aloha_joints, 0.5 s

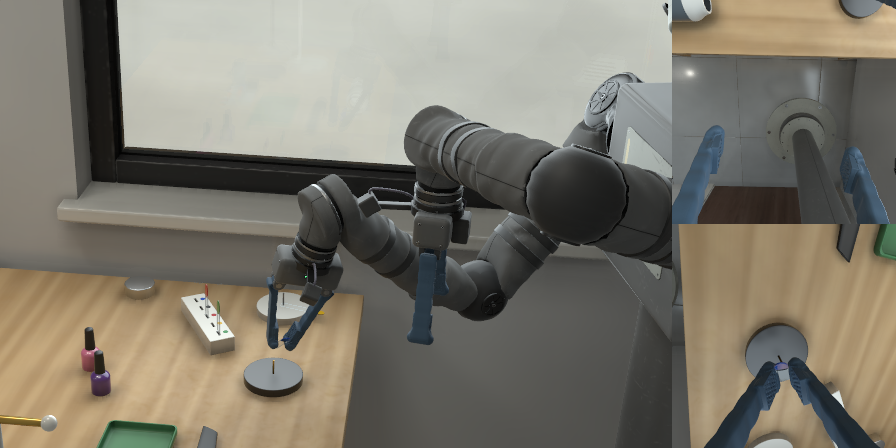R joints 35 -8 -13 95 96 163 22, 599 -140 91, 25 -13 -96, 97 9 24, 10. L joints 116 25 -106 115 -97 91 -144, 413 48 242, 0 0 -100, -36 -93 0, 124. Camera 743 1344 1012, -13 -89 -43, -99 13 3
[2.031, 0.437, -1.858, 2.016, -1.693, 1.585, -2.508, 1.00, 0.614, -0.135, -0.233, 1.652, 1.681, 2.838, 0.383, 0.08]

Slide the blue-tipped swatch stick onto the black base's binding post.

[2.031, 0.438, -1.858, 2.016, -1.693, 1.585, -2.508, 1.00, 0.575, -0.233, -0.350, 1.551, 1.473, 2.683, 0.207, 0.00]
